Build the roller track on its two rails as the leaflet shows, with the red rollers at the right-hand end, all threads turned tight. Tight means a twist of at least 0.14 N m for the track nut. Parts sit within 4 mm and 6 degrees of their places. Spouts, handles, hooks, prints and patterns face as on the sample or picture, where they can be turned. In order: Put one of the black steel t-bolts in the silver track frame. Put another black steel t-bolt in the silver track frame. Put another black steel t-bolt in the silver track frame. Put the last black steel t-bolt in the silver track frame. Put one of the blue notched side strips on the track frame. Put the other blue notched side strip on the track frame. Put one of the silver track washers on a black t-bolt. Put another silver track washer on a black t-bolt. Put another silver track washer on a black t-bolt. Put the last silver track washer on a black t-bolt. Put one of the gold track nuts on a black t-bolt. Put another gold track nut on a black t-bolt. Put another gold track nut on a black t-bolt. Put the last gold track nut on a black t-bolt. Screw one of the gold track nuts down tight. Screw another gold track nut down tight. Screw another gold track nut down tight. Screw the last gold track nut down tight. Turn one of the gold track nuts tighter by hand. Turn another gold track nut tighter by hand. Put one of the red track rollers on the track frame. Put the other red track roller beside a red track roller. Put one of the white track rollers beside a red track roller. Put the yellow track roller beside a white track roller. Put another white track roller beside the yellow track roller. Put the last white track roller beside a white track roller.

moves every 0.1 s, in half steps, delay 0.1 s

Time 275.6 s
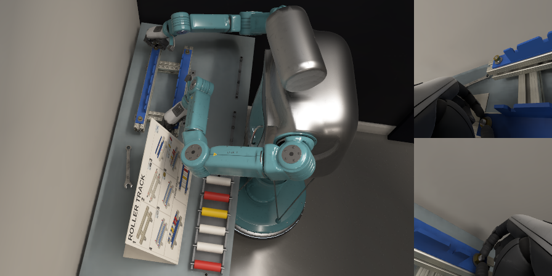C565 R464879526499600500409499541001t514535606i519557608m507545563e557843532 L485878438500600500583500556008t518469606i518437608m507456574e508820380

R500498494500496500500t499499500i500501500 L500500500500498500500i500505500
R500500494500494500500t499498500i500502500 L499500499500512500500t500500499i500501499
R498500496500488500500t500497501i500502499 L497500500500550500500t501495497i501505497m500500498
R499500499500486500500t500496500i500502499 L496500502500588500500t501490494i502509494m500500497e475466433
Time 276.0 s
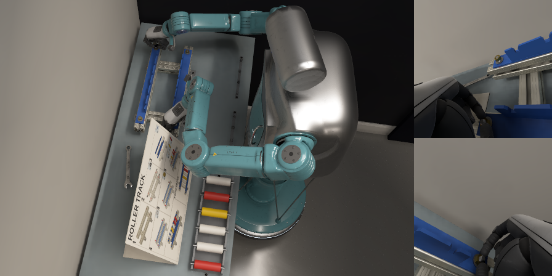C565 R464878525500600500408500538003t514534606i519559608m507545563e556843533 L485878438500600500583500555002t518466607i518441608m507456574e508820380

R500500500500490500500i500503500 L497500500500606500500t501491496i501507496m500500497
L497500500500602500500t500488494i501510495m500500497e479454417
Rt501500500i499502500m500499504 L497500500500566500500m500500497
Rt503501500m500499507 Lt499487493i502511494m500500497
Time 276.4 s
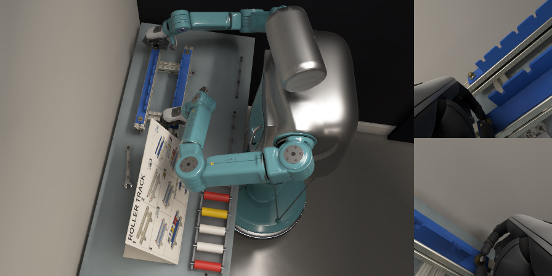C565 R463878525500600500405500531008t514530606i519562608m507545563e557842534 L485878438500600500599500490002t519467606i518442607m507456570e503812365

Ri499501500m500499507 Lm500500497
Rm500500506 Lt499488493i502510494m500500497
R500500500500494500500t501500500m500500504 Lt499491495i502508496
R499502499500466500500t501500500i499500500m500500503 L499502499500504500500t500497499i501503499m500500501
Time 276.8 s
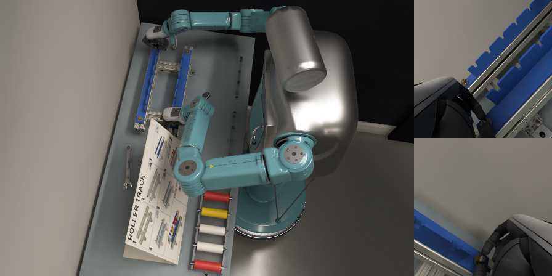C565 R463878525500600500405500531007t516531606i518563608m507543571e557842534 L485878438500600500598500479002t520467607i518442607m507456566e503810362

R499502499500434500500 L497502497500506500500t500501500i500499500m500500502
R497500500500420500500 L499502499500500500500
R497498500500416500500e488464530 L499502499500492500500t499502500i499497500
R499498499499416499500 L500500500500492500500t499503500i499497500
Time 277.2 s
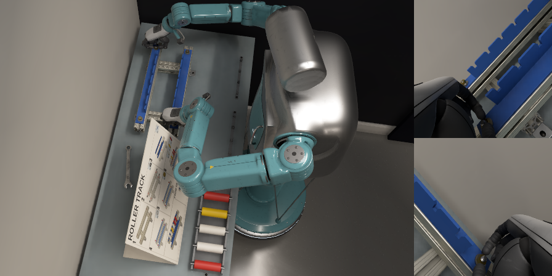C565 R463879525500600500400500492008t517531606i518563608m507543574e558836541 L485878438500600500597500478003t520468607i519442607m507456567e503810362

R499498499499422501500 L500500500t499503500i499497500
R497498500499450501500 Lt500502500i500498500
Lt499500500i499498500m500500503
Lt499499500i500499500m500500505
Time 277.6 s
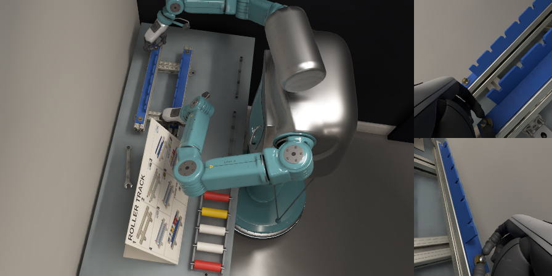C565 R463878525500600500417500444008t517531606i518563608m507543574e552831543 L484878438500600500598500481008t519471607i518438607m507456568e503811362

R501500499500500500500 Li500499500m500500505
Rt500503500i500497500 L500496500t499499500
Rt500505500i500495500 L500480500m499500502
R501502501 L500462500
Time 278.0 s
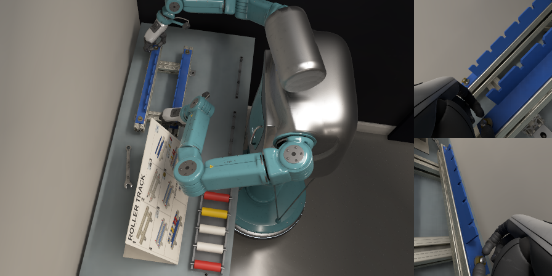C565 R463878525500600500418500443007t517531606i518563608m507543574e552831543 L485878438500600500598500481008t518470607i518437608m507456573e503811362

Ri500497500 L500454500m500500501
R500502500t501501498i501497498 L500458500e493472496
R500508500t501506496i501493495m500500498 L499474499
R500512500t501510494i502489493m500500497
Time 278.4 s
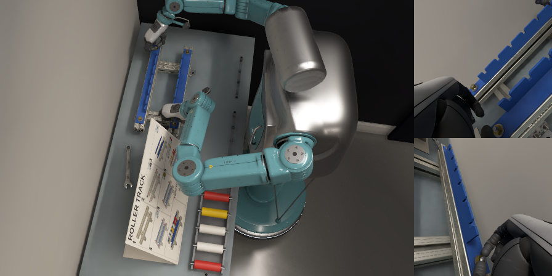C565 R463878525500600500418500443002t517535606i518559608m507543574e552831543 L484869438500600500598500481008t518470607i518436608m506457574e501806361

R500510500t501509495i502491495m500500497
Rt501510496i502490496m500500497
Rm500500497
Ri501491496m500500497
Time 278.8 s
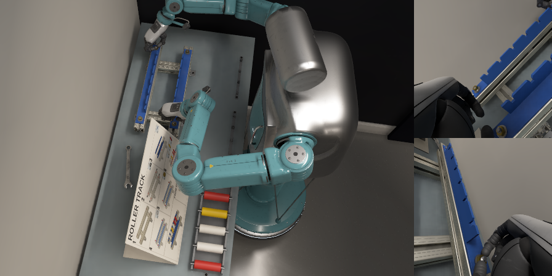C565 R463879525500600500418500443002t518534605i519559606m507543570e552831542 L485868438500600500598500481008t518470607i518436608m506457574e501805361

Rt501511495i501489495m500500497
Rt502515492i503486492m500500497
Rt502516492i503485492m500500497
R500510500501510499500t502516491
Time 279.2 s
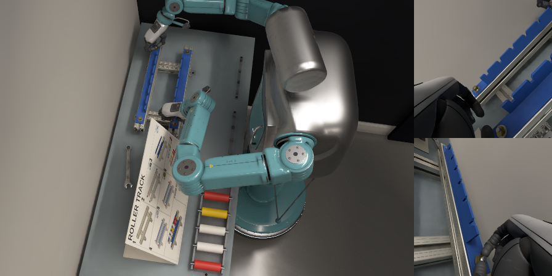C565 R463879525500600500418500443001t517534605i518558607m507543566e552831542 L485868438500600500598500481008t518470607i518436608m506457574e501805361

R501510501501520499500m500501498
R501510501499524499500
R501510501499526499500
R501510501500526500500
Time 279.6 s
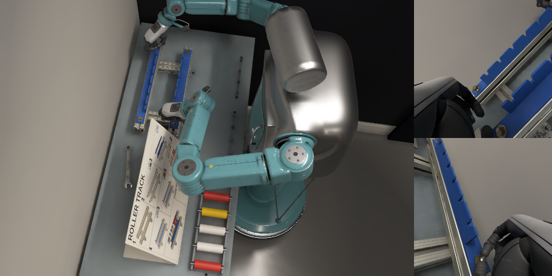C565 R463879525500600500412500453002t517534605i519558607m507544564e554832543 L485868438500600500598500481008t518470607i518436608m506457574e501805361

R501510501501526499500
R501510501500526497500
R501510501499526499500
R501510501500526500500
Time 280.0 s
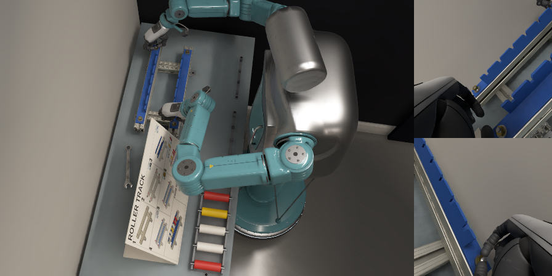C565 R463879525500600500405500470002t516534606i519558607m507544563e556833542 L485868438500600500598500481008t518470607i518436608m506457574e501805361

R501510501501526499500
R501510501500526497500
R501510501499526499500
R501510501500526500500
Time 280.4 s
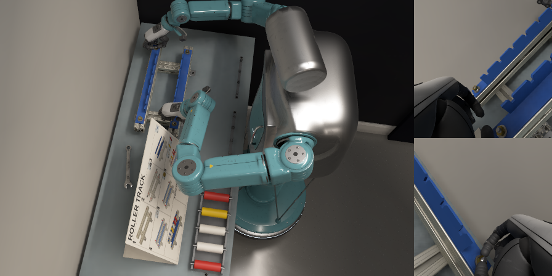C565 R463879525500600500401500488002t516534606i519558607m507544563e558835541 L485868438500600500598500481008t518470607i518436608m506457574e501805361

R501510501501526499500
R501510501500526497500
R501510501499526499500
R501510501499526499500
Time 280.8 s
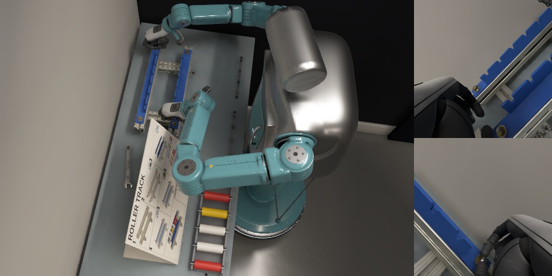C565 R463879525500600500400500506002t516534606i519558607m507544563e558838539 L485868438500600500598500481008t518470607i518436608m506457574e501805361

R501510501500526497500t505516491m500501499
R501510501501526499500
R501510501501528499500
R503510500499528499500
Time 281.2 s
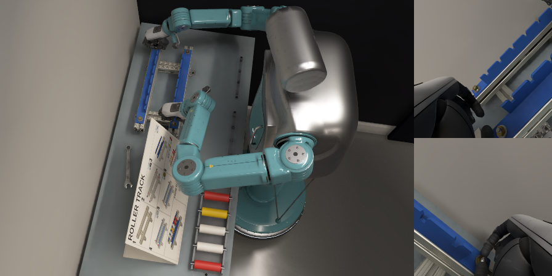C565 R463879525500600500403499523002t515534606i519558607m507545563e557841536 L485868438500600500598500481008t518470607i518436608m506457574e501805361

R503510500499524499500
R501510501499516499500
hold
hold
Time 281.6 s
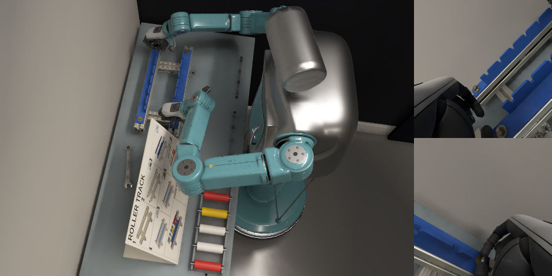C565 R463879525499600500408499538002t515534606i519558607m507545563e556843533 L484868438500600500598500481008t518470607i518436608m506457574e501805361

R501504501501498499500t505513493i502489494
R503500500501496499500t501504498i500496498
R501498499500496497500t499499500i499501500
R501500499499494499500t498498500
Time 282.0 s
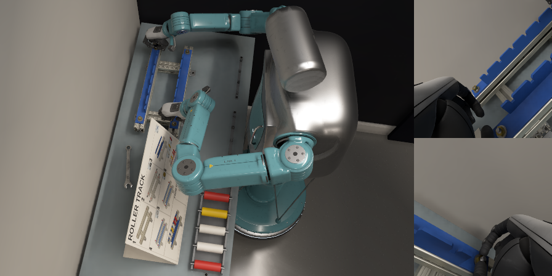C565 R463879525500600500407500537002t517535606i521558607m507545563e557843533 L484868438500600500598500481008t518470607i518436608m506457574e501805361

R500500500500490500500t499497501i499502500
R500500503500486500500t500497500i500503500 L501500501
R500500500500490500500
R500500500i500502500m500499503
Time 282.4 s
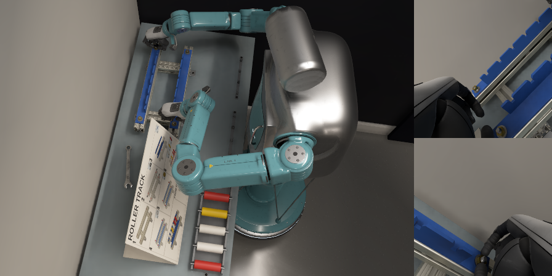C565 R463878525500600500405500530006t515532606i519561607m507545563e557841535 L484868438500600500598500481008t518470607i518436608m506457574e501805361

Rt501499500m500499506
Rt502500501i499501500
R500500500500492500500t502500501m500500506
R500500500500456500500m500500506
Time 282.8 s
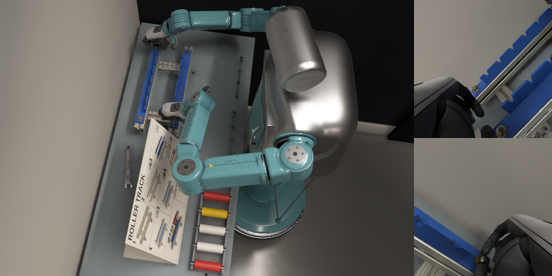C565 R463878525500600500404500529008t516531606i519563607m507544568e557841535 L485868438500600500598500481008t518470607i518436608m506457574e501805361

R499500501500418500500
R496498502499400501500
R496498502499398501500e473460524
R497498500499396501500m500500501
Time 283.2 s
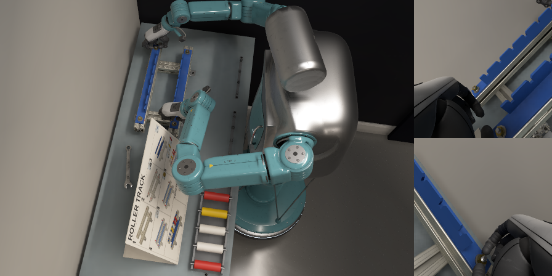C565 R463879525501600500402501480008t518531607i518563608m507544573e557834542 L485868438500600500598500481008t518470607i518436608m506457574e501805361

R497498497499398501500
R497498497499432501500
hold
R501500499500494500500
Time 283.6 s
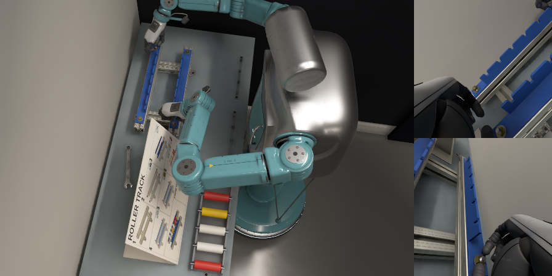C565 R462878525500600500435500424008t518531607i518563608m507544574e547829541 L484868438500600500598500481008t518470607i518436608m506457574e501805361

hold
hold
Rt500502500i500498500
R501500501501502499500t500505500i500495500
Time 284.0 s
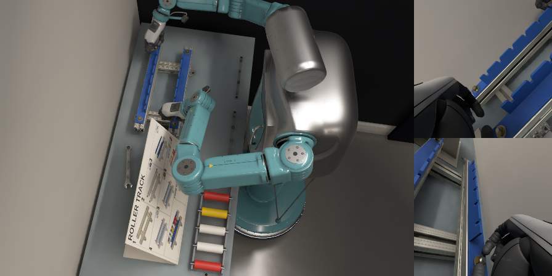C565 R463878525500600500437500422008t518531607i518563608m507544574e546829541 L485868438500600500598500481008t518470607i518436608m506457574e501805361

hold
R499502501
R500508500t500500499i500498499
R500512500t501505496i501494496m500500498
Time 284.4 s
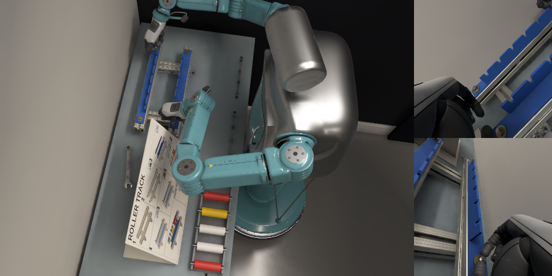C565 R463878525500600500436500423002t518534607i518559608m507544574e546829541 L485868438500600500598500481008t518470607i518436608m506457574e501805361

Rt501509495i502491495m500500497
R500508500t501508496m500500497
Rt501509496m500500497
Rm500500497
Rt501511495i502490496m500500497
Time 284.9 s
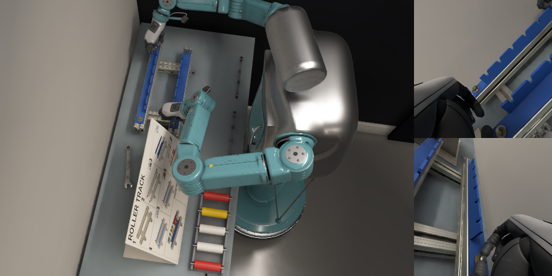C565 R463879525500600500436500423002t518534605i519558606m507544570e546829541 L485868438500600500598500481008t518470607i518436608m506457574e501805361

Rt501515492i502486493m500500497
Rt501516492i502485492m500500497
R501506499500510500500t501517491i501484491m500500497
R503506500500520500500m500500497
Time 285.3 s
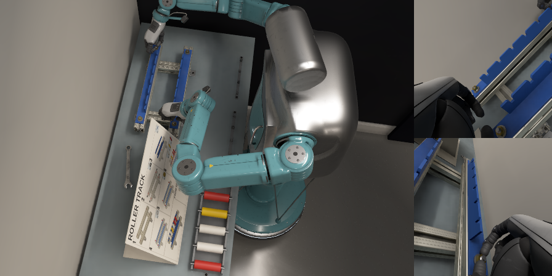C565 R462879525500600500436500423002t518534606i520558607m507544567e546829541 L485868438500600500598500481008t518470607i518436608m506457574e501805361

R501506501500524500500
R501506501501524499500m500501498
R501506501501526499500
R501506501500526500500
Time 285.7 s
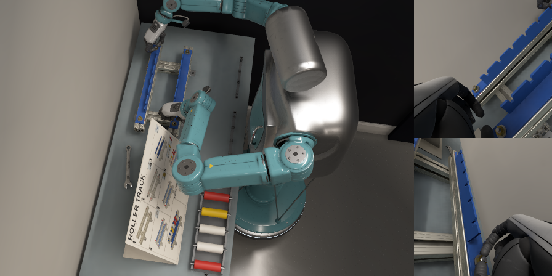C565 R463879525500600500424500436002t516534606i520558607m507545563e550830542 L485868438500600500598500481008t518470607i518436608m506457574e501805361

R500506503500526500500
R500508503499526499500
R500508503500526500500
R500508503500526500500t507517490
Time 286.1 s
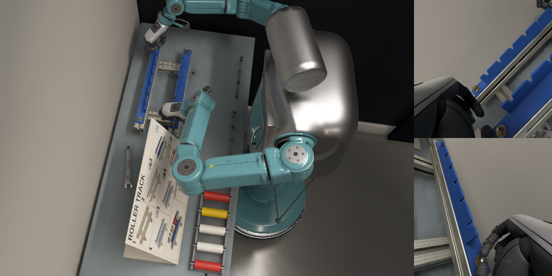C565 R463879525500600500414500448002t514534606i520558608m507545563e553831543 L485868438500600500598500481008t518470607i518436608m506457574e501805361

R500508503501526499500
R499508504501528499500
R500508503499528499500
R501508501499526499500
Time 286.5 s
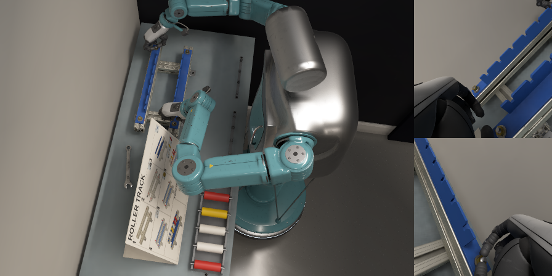C565 R463879525500600500406500465002t516534606i520558608m507545563e556832543 L485868438500600500598500481008t518470607i518436608m506457574e501805361

R501508501500526500500
R500508503501528499500
R502508504501528499500
R502508504500528500500
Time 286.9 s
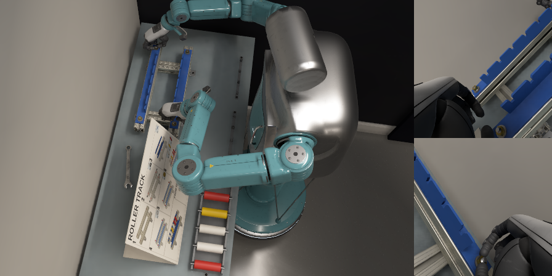C565 R463879525500600500401500485002t514534606i520558608m507545563e557834542 L485868438500600500598500481008t518470607i518436608m506457574e501805361

R502508504499528499500
R502508504500528497500t509518489
R502508504501526499500
R502508504501526499500
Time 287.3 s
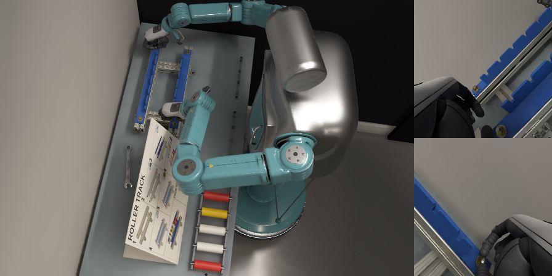C565 R463879525500600500400500503002t512534606i520558608m507545563e558836540 L485868438500600500598500481008t518470607i518436608m506457574e501805361

R502508507500518500500
R502508507
Rt511518489
hold
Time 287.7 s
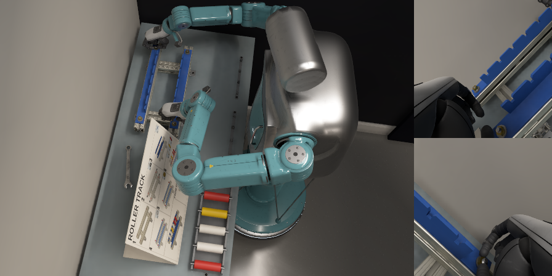C565 R463879524499600499401499512002t512534606i520558608m507545563e558838539 L485868438500600500598500481008t518470607i518436608m506457574e501805361

Rt508514492i501487492
R502504507500500497500t501505498i500495498
R502500507500496497500t497500500i501500500
R500498508501496499500t498499500i501501500
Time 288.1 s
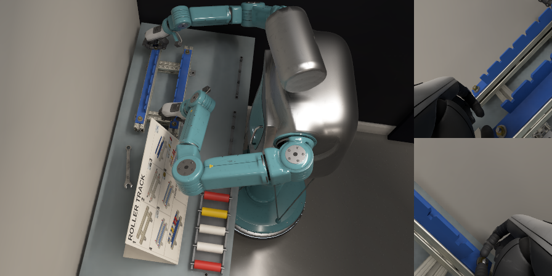C565 R463879524500600499401500511003t515534607i519558608m507545563e558838539 L485868438500600500598500481008t518470607i518436608m506457574e501805361

R502500507501496499500t498498500i501502500
R500500503500490500500t499497501i500503500
R500500500500486500500t500497500i500503500
R500498500500490500500i500503500
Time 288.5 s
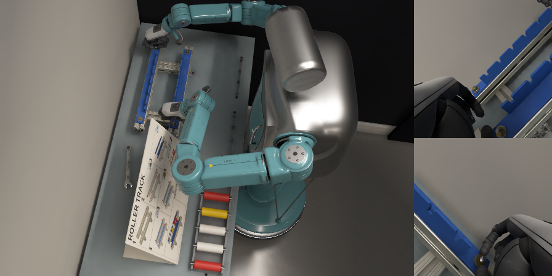C565 R463878525500600500400500505007t513531607i520561608m507545563e558837540 L485868438500600500598500481008t518470607i518436608m506457574e501805361

Rt502500499i499502500m500499504
Rt503500500i498501500m500498507
Rt504500500m500498508
R500498500t503500500m499500506
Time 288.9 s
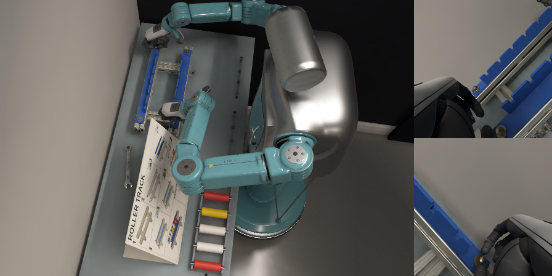C565 R463878525500600500400500502008t515530607i519563608m507543568e558836541 L485868438500600500598500481008t518470607i518436608m506457574e501805361

R500480500i499500500m499501504
R500462500
R500454500m500500502
R500458500
